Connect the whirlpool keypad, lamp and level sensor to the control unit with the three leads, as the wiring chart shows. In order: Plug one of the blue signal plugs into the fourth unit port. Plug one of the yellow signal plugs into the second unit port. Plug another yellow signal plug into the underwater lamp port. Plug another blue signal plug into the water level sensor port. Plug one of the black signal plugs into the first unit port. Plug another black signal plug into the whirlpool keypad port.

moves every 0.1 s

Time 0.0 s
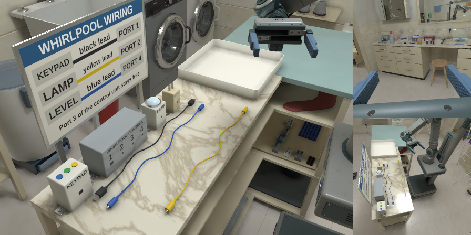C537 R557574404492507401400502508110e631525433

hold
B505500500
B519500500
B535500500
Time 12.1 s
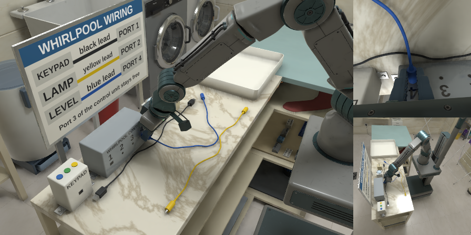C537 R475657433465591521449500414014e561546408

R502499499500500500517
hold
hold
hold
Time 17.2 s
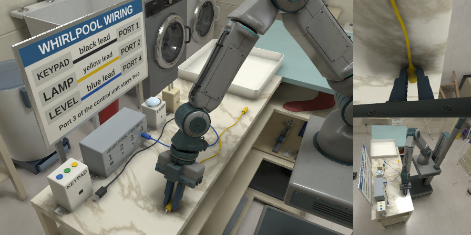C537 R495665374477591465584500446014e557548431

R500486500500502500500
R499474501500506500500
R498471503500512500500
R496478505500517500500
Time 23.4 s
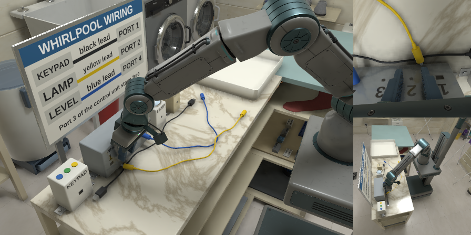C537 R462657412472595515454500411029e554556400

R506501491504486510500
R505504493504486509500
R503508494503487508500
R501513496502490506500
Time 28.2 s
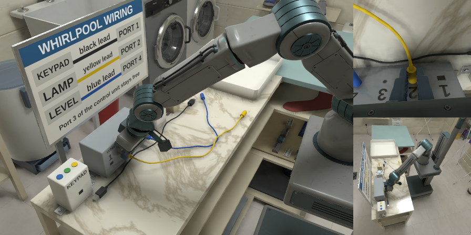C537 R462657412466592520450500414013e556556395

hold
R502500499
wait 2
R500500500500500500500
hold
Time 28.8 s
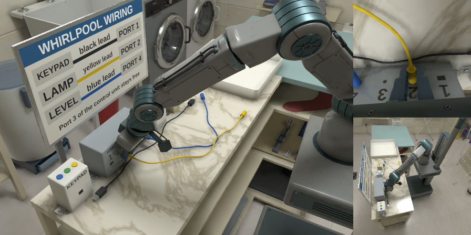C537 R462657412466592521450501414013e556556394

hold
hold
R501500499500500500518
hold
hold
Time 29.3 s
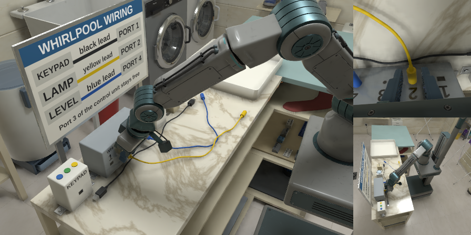C537 R463658412466592521450501414031e556556394

R500499501
R502494501
R509482498499501499500
R518473498499504499500
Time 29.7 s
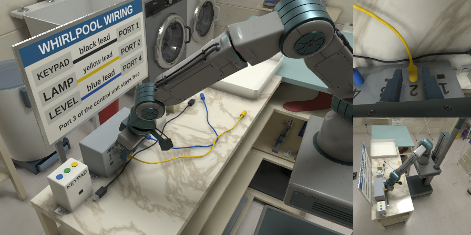C537 R463656412466592521449501414031e558554394

R527473505500511500500
R533481514500516500500
R535490520500519500500
R536496525500519500500
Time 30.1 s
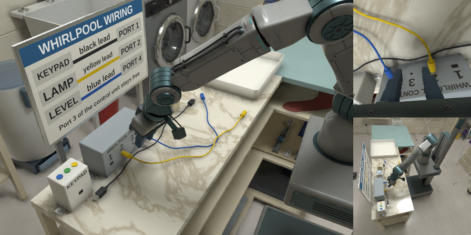C537 R477646417471592526433500426031e568546392

R537499525501519500500
R537499525501519500500
R536500525500519500500
R536500526500519500503
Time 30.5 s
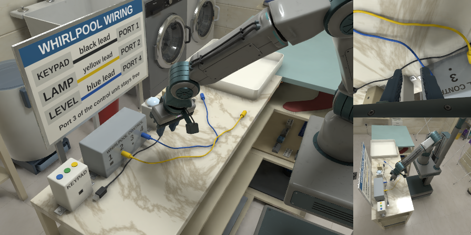C537 R492646427479592533416500446031e574542391

R537500526500519500500
R537499524500519499500
R537499524500519499500
R536500524500519500505
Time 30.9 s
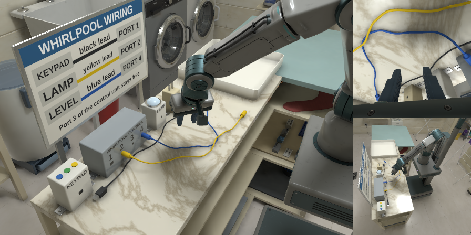C537 R507646438489592537404500472034e579540391

R536500524501518500500
R537500524501518500503
R537500525500519500500
R537500525500519500503
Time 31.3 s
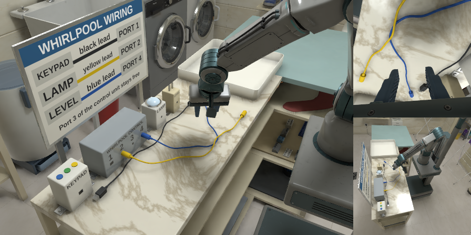C537 R522646448499592539400500498042e583537391

R537500524500519499500
R537500523500519499503
R536503524500519500500
R536507524500518500500
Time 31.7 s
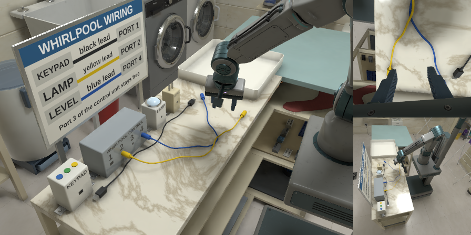C537 R536646457509592538402500522048e584536394

R535511522501518500500
R532515521501517500500
R528517518500513500500
R522516514500508500500
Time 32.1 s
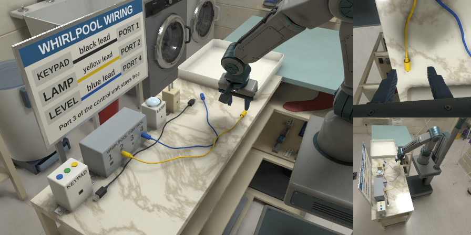C537 R551652467518592535412500547048e579538396

R512509507500504500500
R503502502
hold
hold
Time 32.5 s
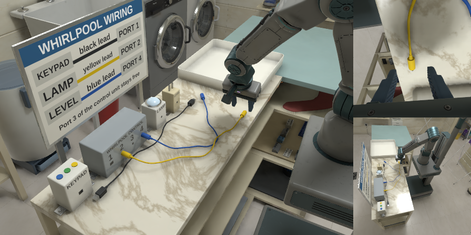C537 R554655469519592534414500550048e577538398

R503509505500500499481
R506517509
R506521510
R504519507
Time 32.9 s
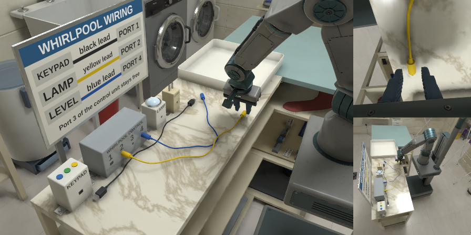C537 R556661472520592534414500551029e571541400

R502516504
R501512502
hold
R500502500
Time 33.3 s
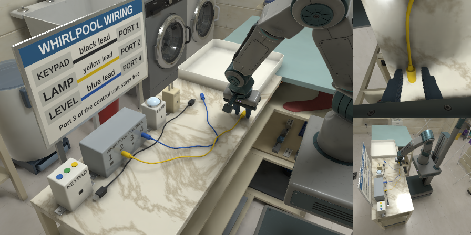C537 R556665473520592534414500551029e567543402

hold
R500500500500501500471
hold
hold
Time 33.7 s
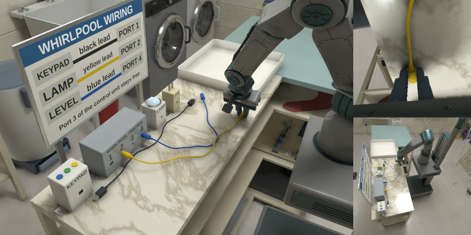C537 R556665473521592534414500551013e566543402

hold
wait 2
R500486500500498500500
R498472500500495500500
R495468498500489500500
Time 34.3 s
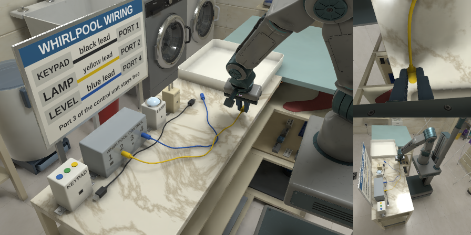C537 R556658473518592535412500547013e572540401

R491473497500484500500
R484479495500482500500
R479484492500481500500
R475490490500481500500
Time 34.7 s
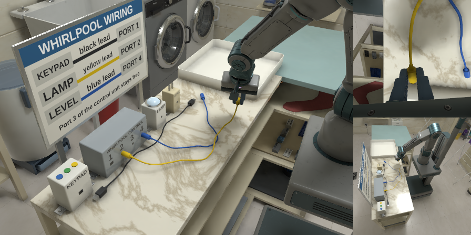C537 R548650470509592538402500522013e583534400

R473495489500481500500
R473499489500481500500
R472500489500481500500
R473500488500481500500
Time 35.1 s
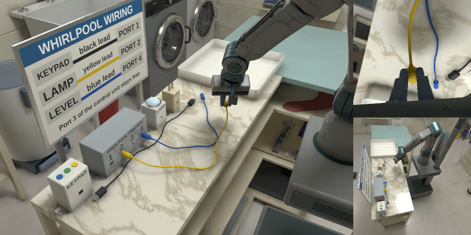C537 R539649466499592540400500498013e585533401

R473500488500481500500
R472500488499481500500
R472500488499481500500
R473500488500481500500
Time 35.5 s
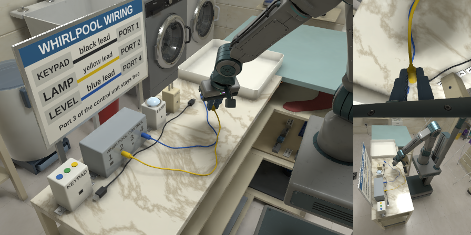C537 R526649460488592537405501467013e584533404

R473500488500481500500
R473500487500481500500
R473500488499481500500
R473501488499481500500
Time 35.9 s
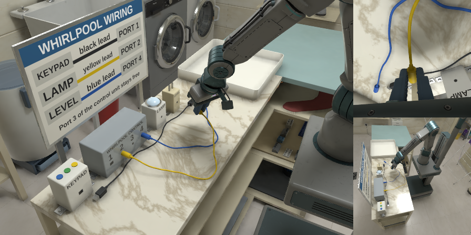C537 R514649455478592532418501443013e583533407

R473502489499482500500
R472503490500482501500
R472505492500481501500
R473509495500481500500
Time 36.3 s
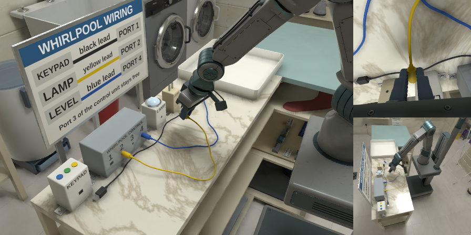C537 R503651451470592525436501423013e578534412

R474512499499482500500
R478516504499487500500
R483516508500493500500
R490510506
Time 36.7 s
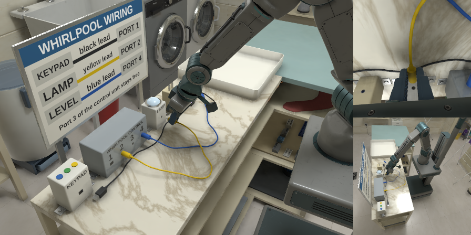C537 R494657452467592520449501414013e570538420

hold
R500500500
hold
hold
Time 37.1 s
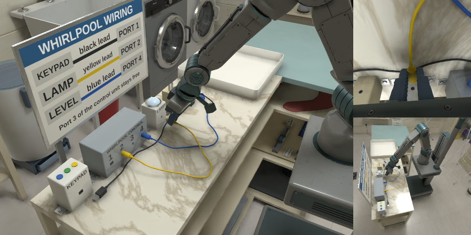C537 R494658452467592520449501414013e569539421

R498499503
R495498505
R493498506
R493499505
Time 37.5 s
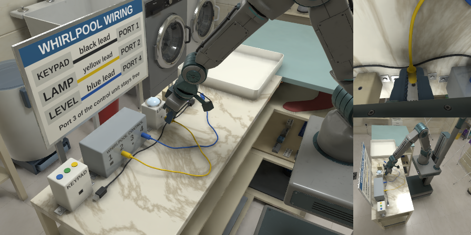C537 R491657454467592520449501414013e568539422

R493500504
R493500504
R493500504
R491500506
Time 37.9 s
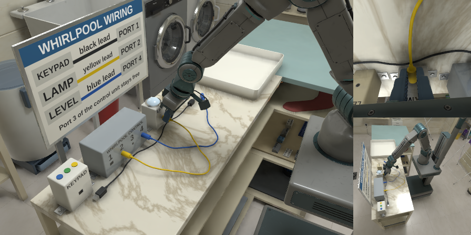C537 R490657455468592520449501414013e567540423

R490500507
R489500507
hold
hold
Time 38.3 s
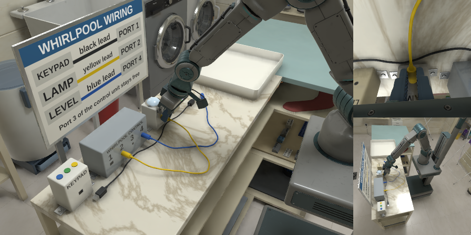C537 R488657456469593520449501414013e565541424

R497500502
R501501499
R502501499
R502501499500500501500
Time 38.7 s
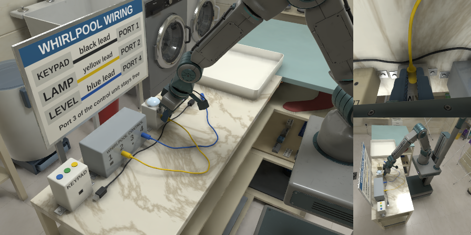C537 R488657456466592520449501414013e566540423

hold
R502500499
R502500499500500499518
hold
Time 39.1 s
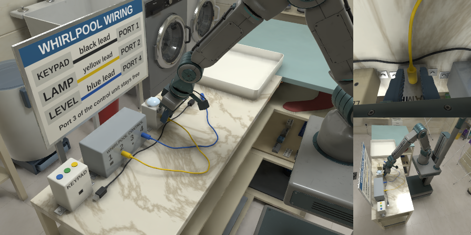C537 R489657456466592520449500414031e566540423

hold
hold
R501498500
R506486498
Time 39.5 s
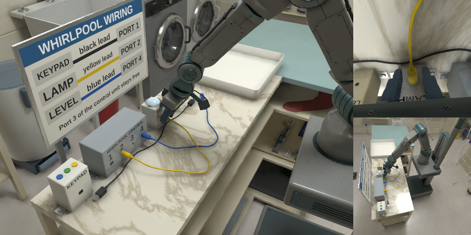C537 R489656456467592520449501414031e567540423

R512475498500503500500
R518472505500509500500
R521479515500515500500
R522488523500518500500
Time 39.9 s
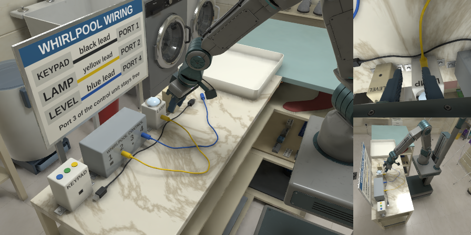C537 R496647458469592524440500420031e575535420

R522494527500519500508
R522498529500520500500
R522499530500519500510
R522500530500519500500
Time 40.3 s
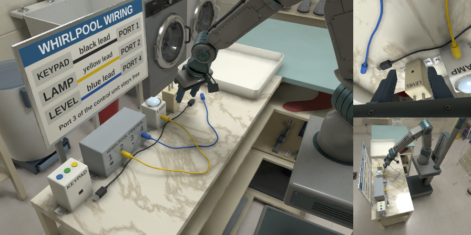C537 R505646470477592531420500440049e577534419

R522500530500519500510
R521501529500519500500
R521503528500519500510
R522505528500519499500
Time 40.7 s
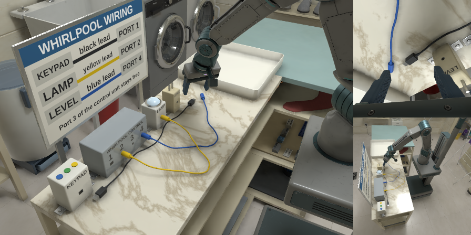C537 R514646482486592536407500464069e574535419

R521506527500518499500
R520508526500516500500
R518508524501513500500
R511506515501508500500
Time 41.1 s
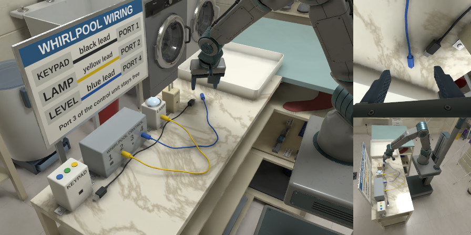C537 R523650494496592538401500488069e570538421

hold
hold
hold
R499512507500499500460
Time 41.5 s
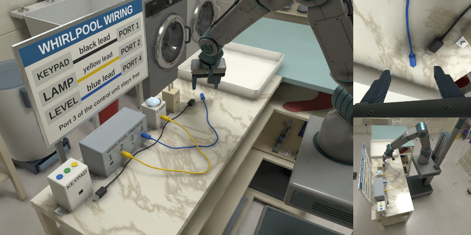C537 R523650494496592539401500489068e569539422

R498524514
R497530516499499500500
R498528513
R500523508500499500500
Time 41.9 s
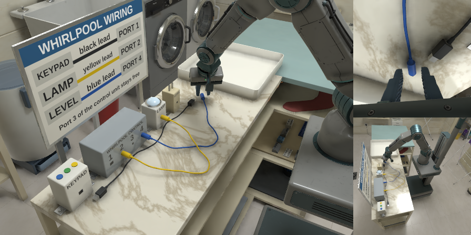C537 R522662500496592538401500488029e561544428

R500517504
R500509501
R500503500
hold
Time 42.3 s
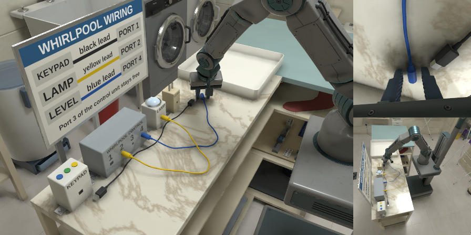C537 R522665501495592538401500487029e559547430

R500500500500500500471
hold
hold
hold
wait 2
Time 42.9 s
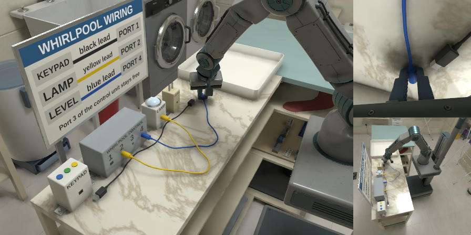C537 R522666501495592538401500487014e559547430

R500486499500498500500
R499473498500495500500
R498468494500489500500
R497472491500484500500
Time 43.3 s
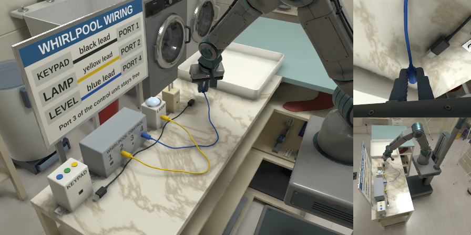C537 R521657500492592538402500480014e565541429

R495479484500481500500
R494484478500481500500
R493491473500481500500
R492495471499481500500
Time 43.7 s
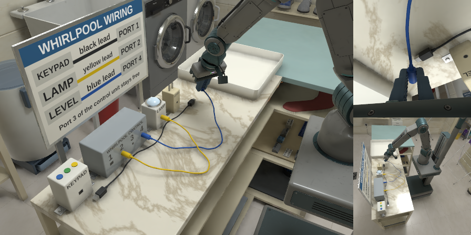C537 R519650490481592534413500451014e576534429

R493499471499481500500
R493500471500480500500
R491502471500481500500
R490504473499481500500
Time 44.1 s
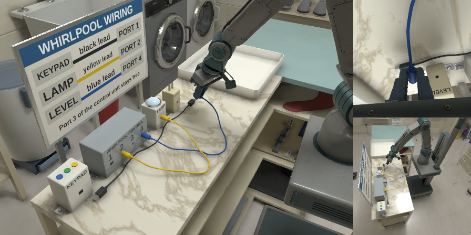C537 R516650479473592528428500431014e582532429

R486509479499481500500
R482513486499482500500
R481517495500487500500
R483517504500493500500
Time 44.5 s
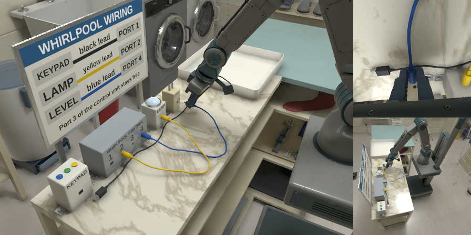C537 R508656473468592520448500415014e579533435

R490511505500497500500
hold
hold
R501500499
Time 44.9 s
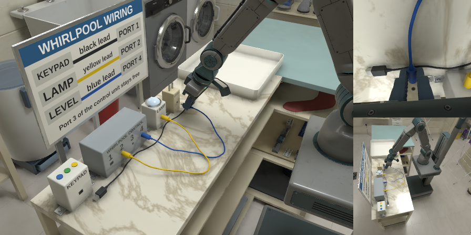C537 R507657474467592520449500414014e576535437

hold
R499500500
R496499503500499500500
R493499506
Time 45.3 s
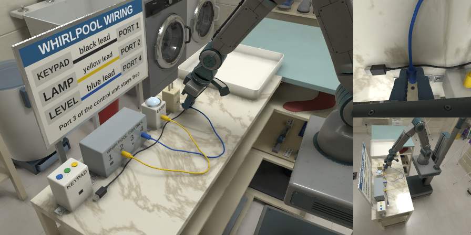C537 R506657475467592520450500414014e576536438

R492500507
R492500506
R493500504
R493499504
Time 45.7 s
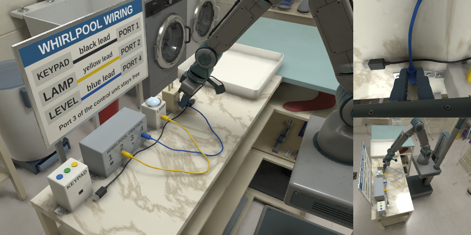C537 R503657477467592519450500414014e574537439

R491500505
R490500506
R489500506
R489500507
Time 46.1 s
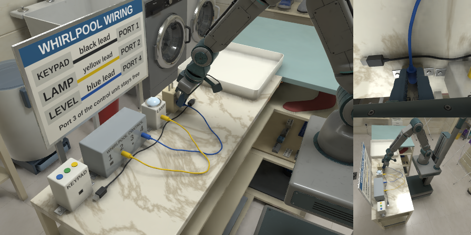C537 R501657478468593519450500414014e572538440

R492500505
hold
hold
R497500502
R501500499
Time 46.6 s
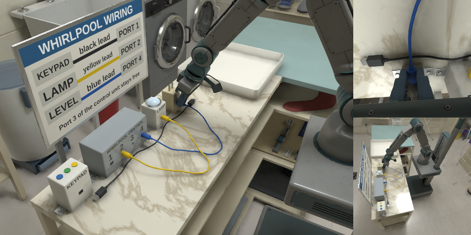C537 R501657478468593519450500414014e572538440

R502500499
R502500499
hold
hold
R502500499500500500518
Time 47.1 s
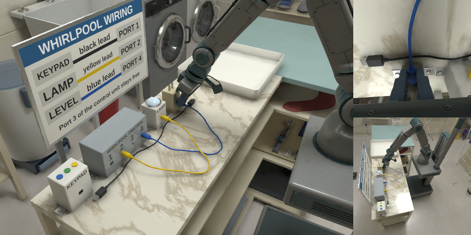C537 R501657478467592520450500414014e573537440

hold
hold
hold
R502492497
